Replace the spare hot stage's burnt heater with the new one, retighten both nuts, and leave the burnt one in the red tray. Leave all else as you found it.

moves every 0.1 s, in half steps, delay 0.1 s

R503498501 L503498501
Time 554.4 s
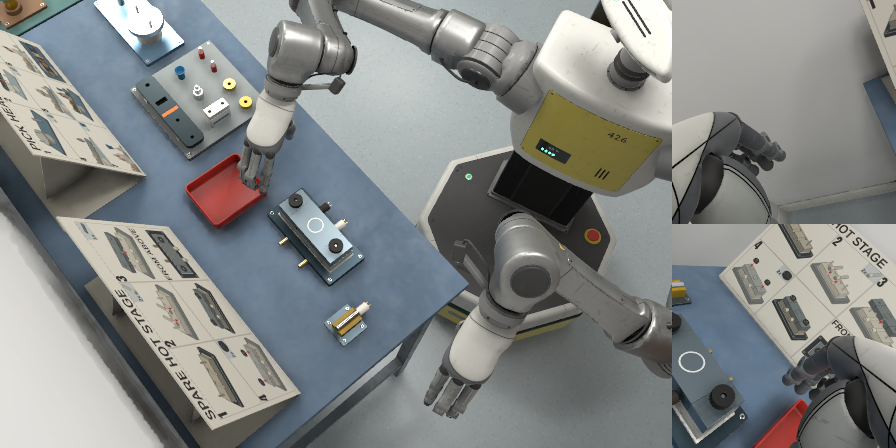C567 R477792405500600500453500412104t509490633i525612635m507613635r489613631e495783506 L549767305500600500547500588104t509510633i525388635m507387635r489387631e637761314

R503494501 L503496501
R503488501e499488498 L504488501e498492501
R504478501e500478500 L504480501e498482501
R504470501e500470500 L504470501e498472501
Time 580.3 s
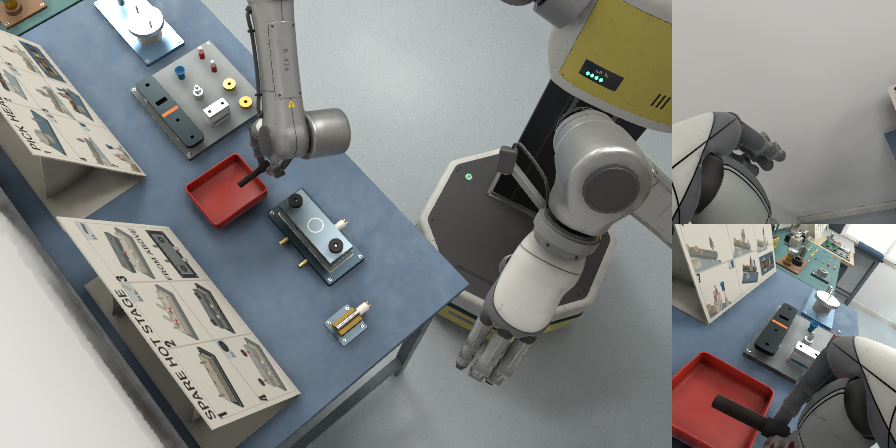C567 R469798407488599489435500576002t516537634i517563635m507548568r489546560e484694457 L549702305500600500547500588104t509510633i525388635m507387635r489387631e637696314

R449540505t501519494
R477546500t501519493
R496538499t501519493
R504520501t501518493
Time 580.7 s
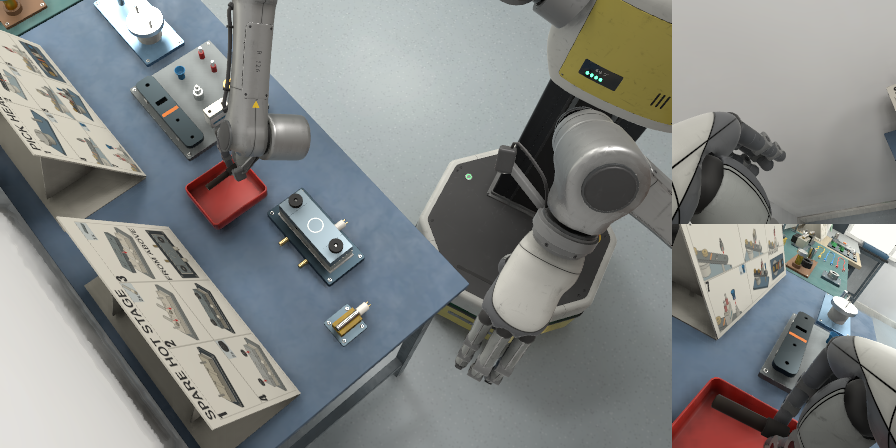C567 R455805408488599489436500576003t516537634i517563635m507548568r489546560e483698457 L549702305500600500547500588104t509510633i525388635m507387635r489387631e637696314

R504504501t501518494
R503498501t501518494
Rt501518494
Rt501519493
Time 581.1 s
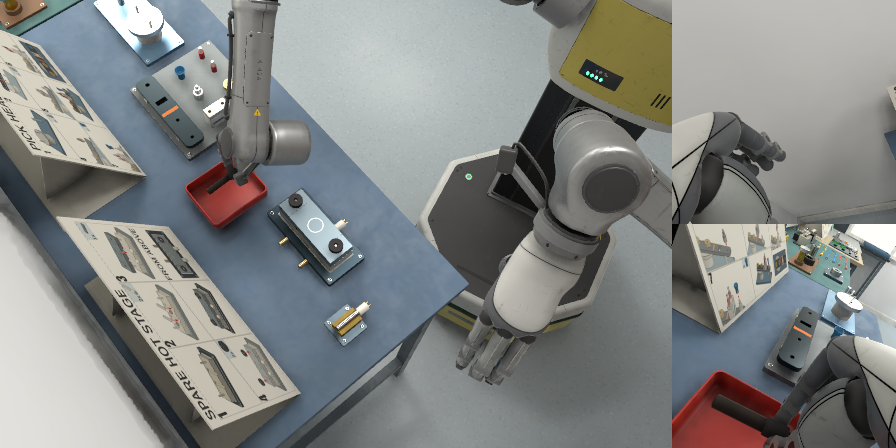C567 R455808408487599489435500576003t516537634i517563635m507548568r489546560e483699455 L549702305500600500547500588104t509510633i525388635m507387635r489387631e637696314

Rt501519493
R503506501t501519493
R502522499t501518494
R502536499t501518494e497522467
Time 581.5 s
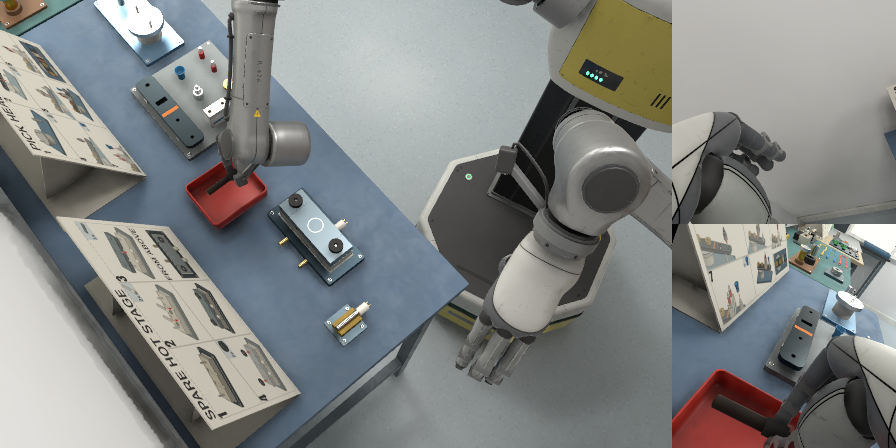C567 R455810408487599489435500576002t516537634i517563635m507548568r489546560e483700455 L549702305500600500547500588104t509510633i525388635m507387635r489387631e637696314

R504544499t501518494
R503540501t501518493
R503528501t501519493
R503514501499500503500t501519493
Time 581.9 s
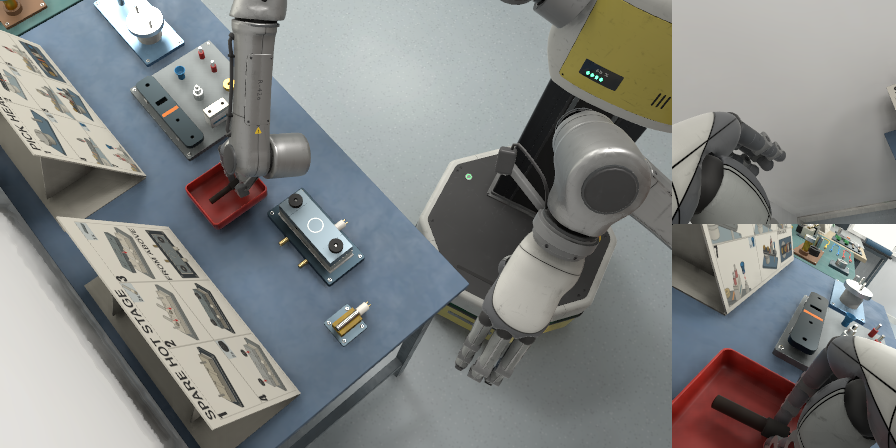C567 R455819407487599489435500576002t516537634i517563635m507548568r489546560e482705450 L549702304500600500547500588104t509510633i525388635m507387635r489387631e637696314

Rt501518494
Rt501518494
Rt501518494
Rt501518494
Rt501509497i502491497
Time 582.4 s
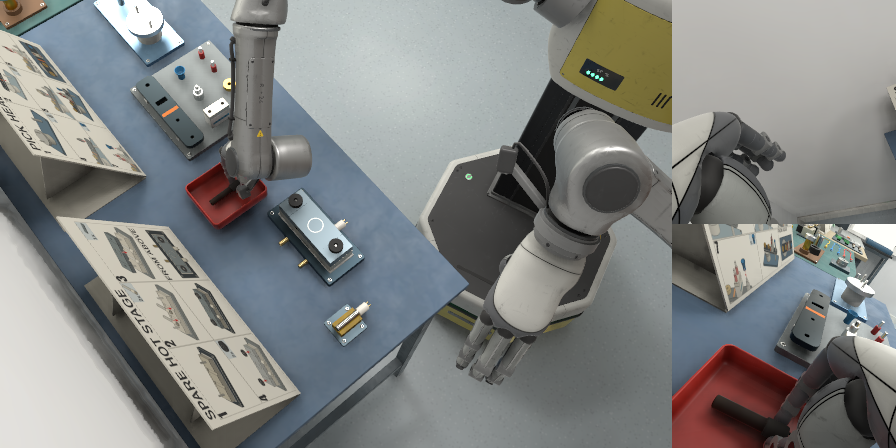C567 R455820407486598488435500576002t516537634i517563635m507548568r489546560e482706449 L549702305500600500547500588104t509510633i525388635m507387635r489387631e637696314

Rt500501500i500500501
R503496501t500499500i500501500
hold
Rt500500499i500501499
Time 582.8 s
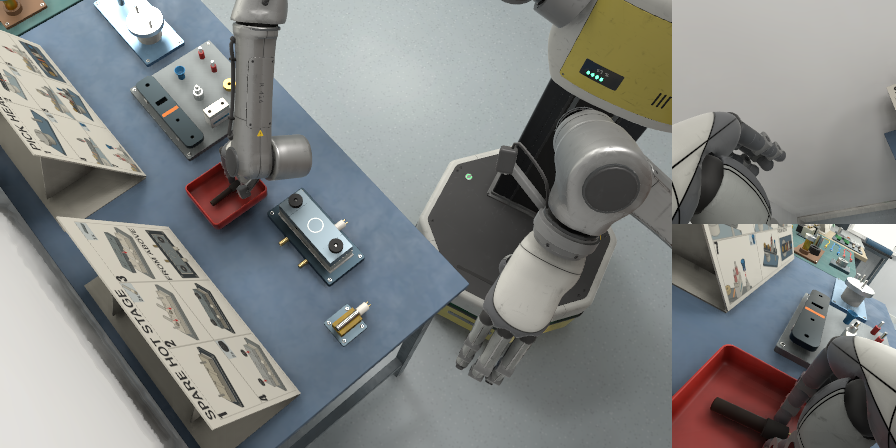C567 R455820407486598489435500576005t516535634i517565636m507548568r489546560e482706449 L549702305500600500547500588104t509510633i525388635m507387635r489387631e637696314

R502494499t500499500
R502484499t499496500i499505500m500500501r500500501
R504466501t499492500i499509500m500500502r500498505
R504444501t499494500m500499508r500497507
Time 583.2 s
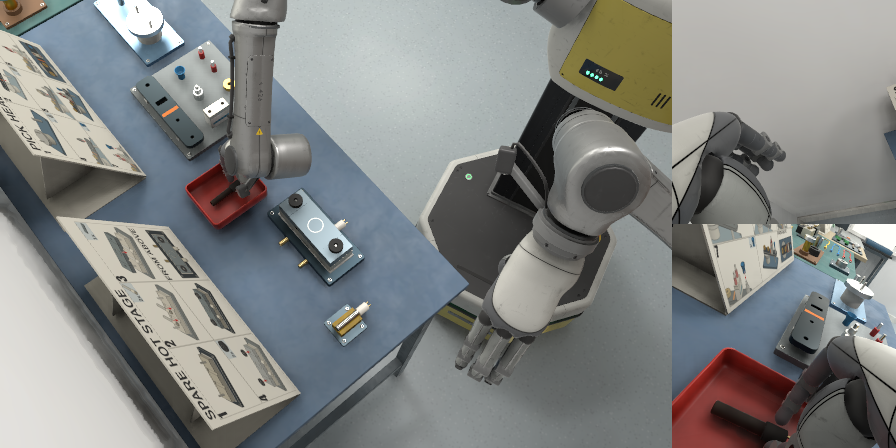C567 R455818407486598488435500576010t516532634i517568635m507548568r489546561e482705449 L549702305500600500547500588104t509510633i525388635m507387635r489387631e637696314

R504426501m500499505r500498507
R516420490m500498505r500499506
R540424467m500499504
R561444443499500503500m500499504
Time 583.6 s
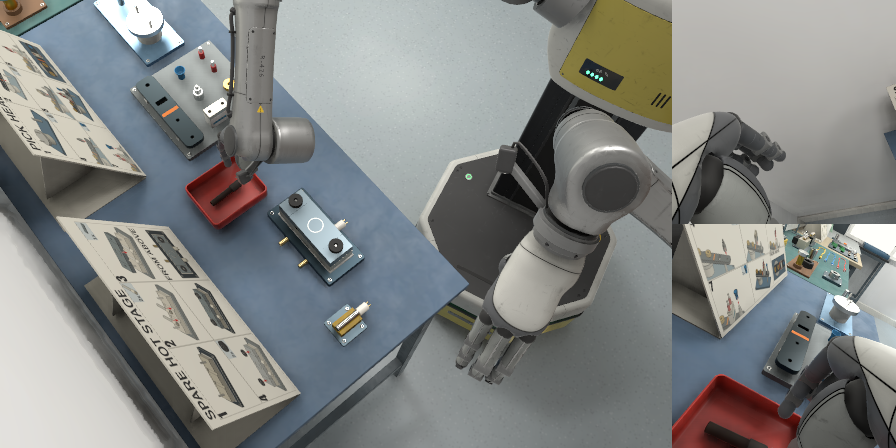C567 R458802406486598488435500576017t515527634i516575635m507546575r489543570e483697456 L549702305500600500547500588104t509510633i525388635m507387635r489387631e637696314

R578474426498502505500e502496432
R586494419497502503500m500501502e505508410
R589500421497502503500r500500501e509512404
R590498423497502503500
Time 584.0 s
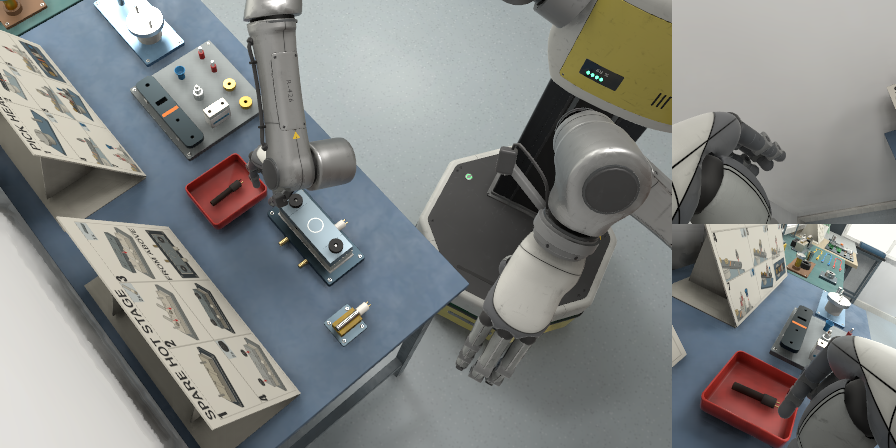C567 R474798390483598486436500577017t515527634i516575635m507546579r489543571e484696444 L549702304500600500547500588104t509510633i525388635m507387635r489387631e637696314

R590498423497500503500m499501501
R590498423497500503500
R587498421497502503500
R587500421497502503500
